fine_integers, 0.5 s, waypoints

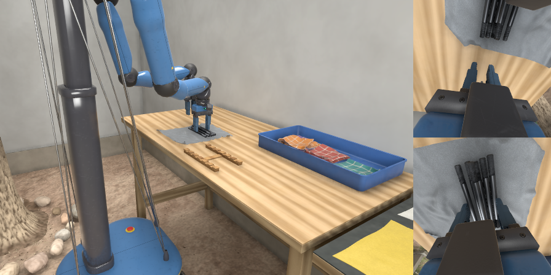R 452 14 25, 0 4 -100, 100 -1 0, 59. L 471 159 72, 0 -3 -100, -100 0 0, 24. Base. Camera -331 -1233 478, 52 79 -32, 84 -54 1
45153,1384,2495,-22153,-21886,-364,5910,47066,15943,7223,22064,-22092,314,2401,0,0,0

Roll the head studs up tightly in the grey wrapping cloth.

44538,1371,2342,-22164,-21905,-344,6706,47093,15942,7219,22063,-22091,311,2401,-4,-2,-1
